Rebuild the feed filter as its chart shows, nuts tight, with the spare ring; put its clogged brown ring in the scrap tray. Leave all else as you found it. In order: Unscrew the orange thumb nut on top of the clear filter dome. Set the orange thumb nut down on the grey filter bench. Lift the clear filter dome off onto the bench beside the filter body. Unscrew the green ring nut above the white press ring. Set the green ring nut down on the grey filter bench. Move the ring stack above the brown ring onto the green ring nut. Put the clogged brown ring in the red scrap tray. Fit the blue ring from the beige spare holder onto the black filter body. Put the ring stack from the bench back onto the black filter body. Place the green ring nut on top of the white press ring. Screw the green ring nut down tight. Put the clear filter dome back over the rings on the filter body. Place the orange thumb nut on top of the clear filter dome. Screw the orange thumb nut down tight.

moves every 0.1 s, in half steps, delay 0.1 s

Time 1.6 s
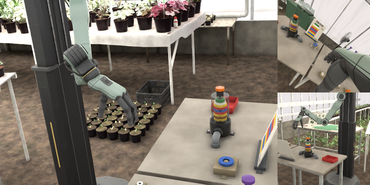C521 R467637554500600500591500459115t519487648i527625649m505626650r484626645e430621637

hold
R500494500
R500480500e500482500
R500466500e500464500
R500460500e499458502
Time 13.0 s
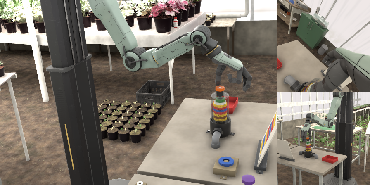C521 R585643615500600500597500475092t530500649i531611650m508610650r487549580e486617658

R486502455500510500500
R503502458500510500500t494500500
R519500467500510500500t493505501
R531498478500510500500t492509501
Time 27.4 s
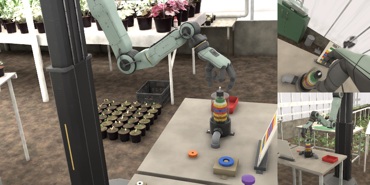C521 R573639613500600500578500438064t519515648i531598650m508597650r487548580e479621665

R500516500t500505500i500494500m500495500
R500528500t500508500i500491500m500492500
R500532500t500510500i500490500m500490500
R500530500t500511500i500490500m500489500
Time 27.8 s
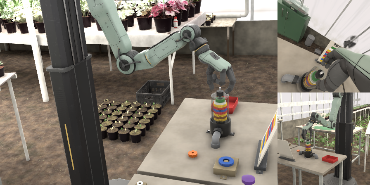C521 R573643614500600500579500438051t519521648i531591650m508591650r487548580e478621665

R500520500t500510500i500490500m500489500
Rt500509500i500489500m500489500
Rt500509500i500494500m500495500
Rt500499500i500496500m500495500
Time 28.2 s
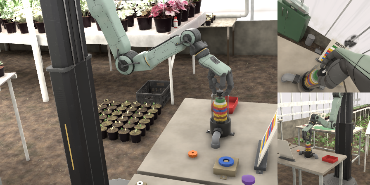C521 R573647614500600500579500438026t519533649i531577650m508577650r487548580e477622666

Rt500502499m500499499
Rt501512496i499494498m500494497r500500497
Rt502523493i498490497m500491496r500500496
R500496500t503524492i498489496m500490496
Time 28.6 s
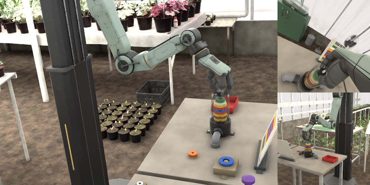C521 R573647614500600500579500438021t519535648i531575650m508574648r487548578e477622666

R500482500t502519495i499491498m500492498r500500496
R501462498i499490497
R503436499r500500497
R503410499t502521493i498489496m499491496r500501497
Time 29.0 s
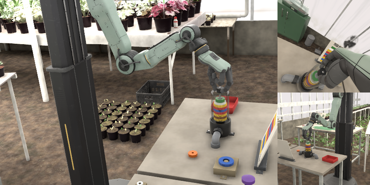C521 R573641614500600500579500438020t519536648i531575650m508573649r487548573e478622665

R500394500t503523492m499490495r500501497
R500390500t503525492i497488496m499489495r500501497
R500392500r500501497
R500398500t503525492i498487496
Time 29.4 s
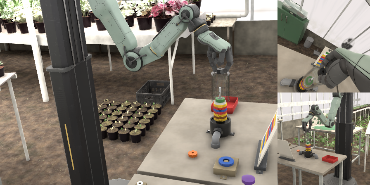C521 R573619614500600500578499438019t519536648i531575650m507573649r487550570e487617661

R500420500r500501498
R502448501t503524492r500502499
R502474501t503523493m500490496
R500490500t503522493m500491496
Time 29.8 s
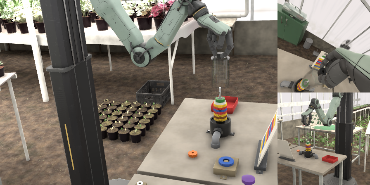C521 R574604614500600500578500438018t519537648i532575650m507573649r487552567e496611656

Rt503521493i497488496
Rt503520493
R501500503m500492496
R503494515500504500500
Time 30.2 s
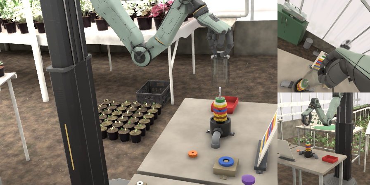C521 R574603614500600500579500438019t520536648i531576650m507573649r487552567e497610655

R504490530500510500500t502522493i498487496m500491496
R500494553500518500500t502523492i498486495
R495506570500522500500
R483536571500524500500
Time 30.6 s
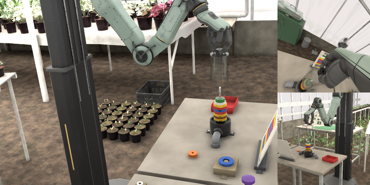C521 R574603622500600500572500431019t519537648i531575650m507573649r487552567e498611659

R470562561500526500500
R463580546500524500500
R462588536502520501500
R462590531502518501500
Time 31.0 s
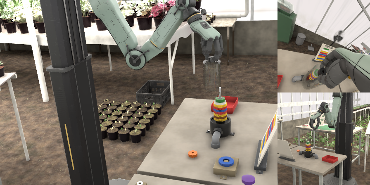C521 R567617635500600500558500418019t519537648i531575650m507573649r487552567e488618671

R460590530499516502500
R459590532499516502500
R461590533500518500500
R463590530500518500500
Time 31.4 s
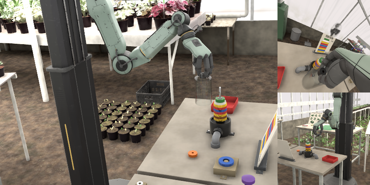C521 R558637641500600500547500411019t519537648i531575650m507573649r487552567e471625678

R465588526502516501500
R475580520502512501500
R487568511500506500500
R495548504
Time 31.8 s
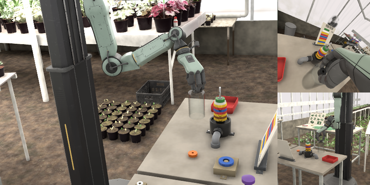C521 R552656647499600500537500407019t519537648i531575650m507573649r487552567e457627681

R497530501
hold
R500502500
Rt503524492m500490496
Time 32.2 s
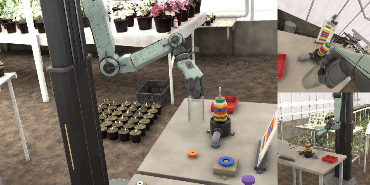C521 R551662647500600500537500407019t519536648i531575649m507573648r487552567e454628682

Ri497486495
Rt503519494i498489496m500492497
Rt501506498i499496499m500497499
R501500498500498500500t500499500i501500500m500501500
Ri500501500
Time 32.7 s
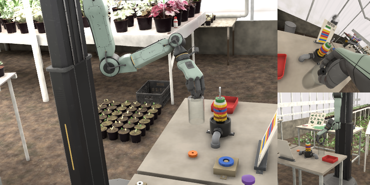C521 R552662647500600500537500407020t519536648i531575649m507573649r487552567e454628682

R500500500500502500500i500501500m500501500
Rt500500499i500501500m500501500
Rt500498500i500503500m500503500
R500498500t500493500i499508500m500510500r500498503
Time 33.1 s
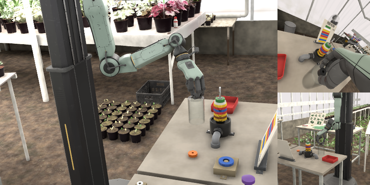C521 R552662647500600500536500407023t519534648i531577650m507574649r487552567e454628682

R500496500t500490501i499511500m500515501r500497507
R500484500t500488501i500511500m501514501r500497508
R502468497t500489500i500511500m501511500r500499507
R511448485t500489500i500510500m501510500r500500505
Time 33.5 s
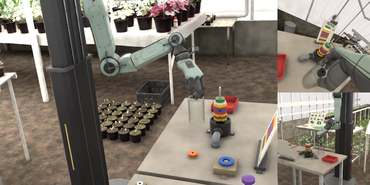C521 R552660647499600500536500407046t519524648i531588650m508589650r487549574e455628681

R520436472500502500500t501489500i500511500m500510500
R532430456500504500500t501489500i500511500m500511500r500500502
R539432444500506500500t500489500i500511500m500511500
R544434438500506500500t500491500i500508500m500509500
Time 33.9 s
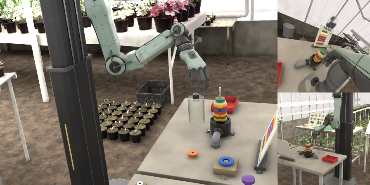C521 R556647641500600500535500406073t520510649i531602650m508602649r487549579e464626680

R546440434500504500500t500495500
R547458432499504502500
R544478433499506502500
R538512445498506499500
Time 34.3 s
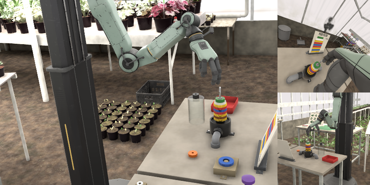C521 R566634627499600500532501405090t519502649i531610650m508611649r487549579e481621673

R527540460
R514546478
R506536494
R500522500
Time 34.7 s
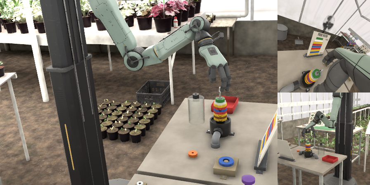C521 R572640617499600500529501404090t519502649i531610650m508611649r487549579e486619669

hold
hold
hold
R500510496t500505500i500496500m500496500
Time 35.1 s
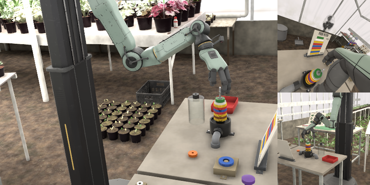C521 R572643617500600500529500404090t519502649i531610650m508611649r487549579e485620670

R503524490t500508500i500492500m500493500
R503538486t500511500i500490500m500490500
R504546484t500511500i500489500m500489500
R504542489t500511500i500489500m500489500
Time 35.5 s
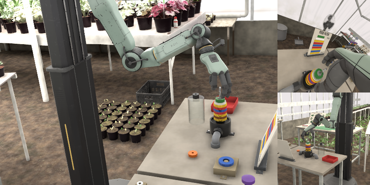C521 R573648615500600500529500404075t520509649i531602650m508604650r487549579e484620669

R500530496t500510500i500489500m500489500
R500514500t500509500i500490500m500489500
R499504502t500509500i500490500m500490500
Rt500509500i500490500m500490500
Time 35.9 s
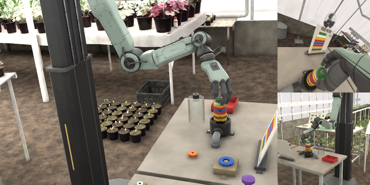C521 R573655613500600500529500404048t520522649i531588650m508589650r487549579e482620669

Rt500509500i500495500m500495500
Rt500496500i500501500m500495500
Rt500505499i499497499m500497499
Rt501517496i499491498m500492497r500500497
R500502500500496500500t502528492i498485496m499488495
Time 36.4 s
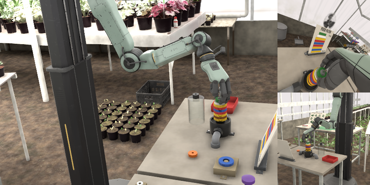C521 R573654614500600500529500404037t520526649i531582650m508581650r487549579e482621669

R500500500500472500500t502523494i499489497m499489496r500500496
R500500500502446501500r500500497
R501500498502434501500t501526493i498488497m500488495r500500497
R503502499501432498500t500528491i498486496m500487494r500500497
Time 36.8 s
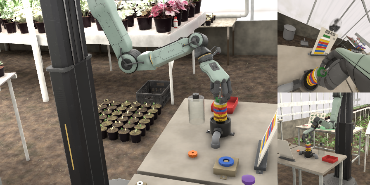C521 R573654614499600500548500412032t522529648i531580649m507580650r487549575e479622669

R502502501501432498500t499529491m501488495r500501497
R502502501500432500500r500501497
R500502500502432501500t500528492m501487495r500501497
R500502500503434499500
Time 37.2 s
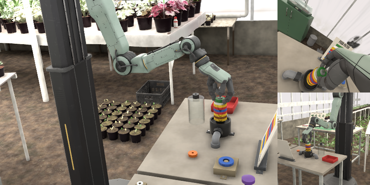C521 R573654614500600499585500448032t521529648i531580649m507580650r487550571e474623666

R500502500503434499500r500501498
R500500500502448501500
R500500500502476501500r500501498
R498502499500494500500
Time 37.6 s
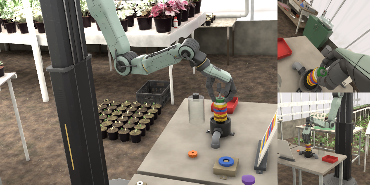C521 R574654614500600500600500491032t520530648i531580650m508580650r487551568e476621660

hold
hold
R500502500502498501500t500514496i499493498m500493497
Rt500499500i500499500m500499500
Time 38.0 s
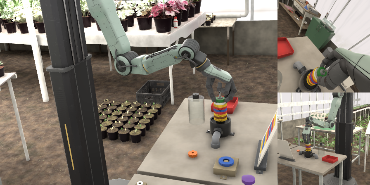C521 R573654614501600499600499494032t520530648i531580650m508581650r487551567e476621660

Ri500501500m500501500
Rt500499500
R500502500502502501500i500501500m500502500
R500500500t500499500m500502500
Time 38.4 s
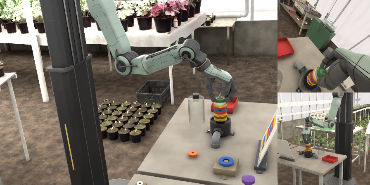C521 R573654614500600500600500495035t521528648i532582650m508581650r487551567e476621660

R500498500t500495500i500505500m500505500r500500501
R502496497t499491500i499510500m500508500r500498506
R507496483t499489500i499512500m500511500r500497508
R517498470t499490500i499511500m500511500r500497508
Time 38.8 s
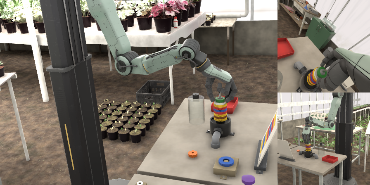C521 R573654613500600501600500494045t520523648i531587650m508587650r487551569e477621659

R530498467t500491500i500510500m500511500r500499506
R540500474t500490500i500510500m500511500r500500504
R550498489498506499500t500490500i500510500m500511500
R555498504498510499500t500491500i500509500m500509500
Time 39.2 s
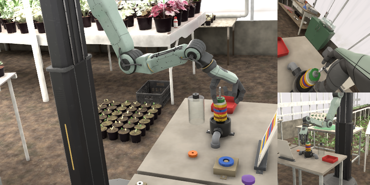C521 R579654607500600501600500494072t519511648i531602650m508601650r487548578e483617654

R545498509498512499500r500500501
R535498511498514499500t503500501
R525498516500514500500t507501501
R516500525500514500500t510502502
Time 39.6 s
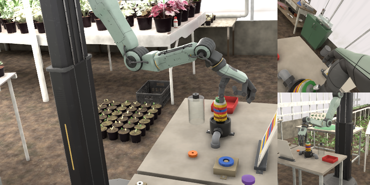C521 R589654607500600500599500486092t512499648i531610650m508610650r487548579e489614654

R503502531500514500500t512500501
R489502535500516500500t516498501
R475504532500516500500t517491500
R464504519500516500500t512485499
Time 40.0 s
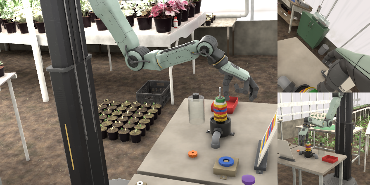C521 R591653611500600500597500477078t517513649i531610650m508610650r487548580e489615657

R459504500502516501500t504483499
R460502485500514500500t498486498
R470500472500514500500t497492499
R481500464500512500500t495495499
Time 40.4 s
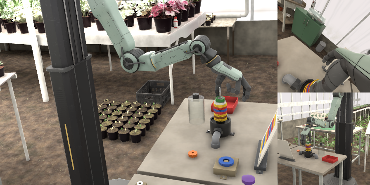C521 R584653613500600500594500466093t532499649i531611650m508610650r487548580e483619661

R495500465500512500500t494500500
R506500464500512500500t493504501
R519498467500512500500t491508501
R529498473498512499500t490513502
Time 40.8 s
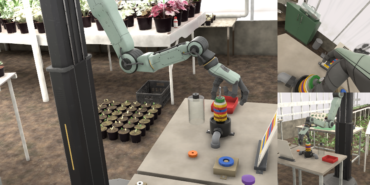C521 R581654606500600501590501457104t529488647i531611650m508610650r487548580e483618659

R537498487498514499500t493516502
R536500504498514499500t500515501
R526500519498514499500t504512501
R514498528500514500500t508507501
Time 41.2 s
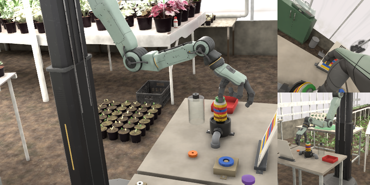C521 R587653602500600500586500449089t511502648i531611650m508610650r487548580e487616657

R498500529500514500500t509499501
R486500529500514500500t509494500
R475504525500514500500t506489500
R467504518500514500500t503483500
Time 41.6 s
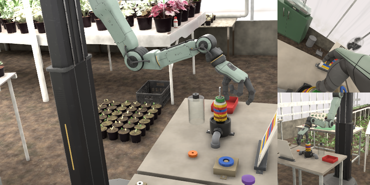C521 R589653607500600500581500441074t520518649i531611650m508610650r487548580e488617660

R459504504500514500500t498479499
R456504489500512500500t492480499
R463502472499512502500t490485498
R474500460499512502500t489494499
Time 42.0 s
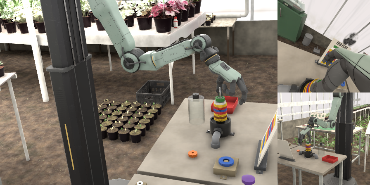C521 R582653609501600500574500432093t531498648i531611650m508610650r487548580e482619663

R490500460502510501500t488502500
R504500464500510500500t489507500
R517500470500512500500t494510501
R524498481500514500500t499510501
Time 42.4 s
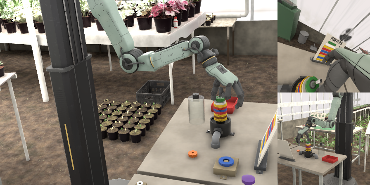C521 R579653601500600500567500426100t515491647i531611650m508610650r487548580e483619661

R526498494498514499500t504509501
R528498507498512499500t507508502
R521500519500514500500t510505502
R516500529500514500500t513501502
